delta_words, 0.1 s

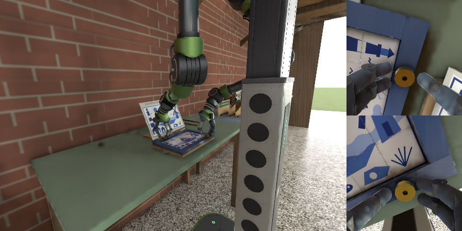R 191 308 890, 1 100 0, 89 -1 47, 33, tips 0 -26 145, 12 25 146, -12 24 146. L -72 307 883, 1 100 0, -84 1 54, 33, tips 0 26 145, 12 -25 146, -12 -25 147. Base. Camera 358, -1 21 98, 100 3 0

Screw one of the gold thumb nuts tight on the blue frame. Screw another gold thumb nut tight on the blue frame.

R up 2 tipnear 1 ccw 31 open 1t500500500i500500500m500499500 L left 1 up 2 ccw 31 close 1t500500500i500500500m500500500
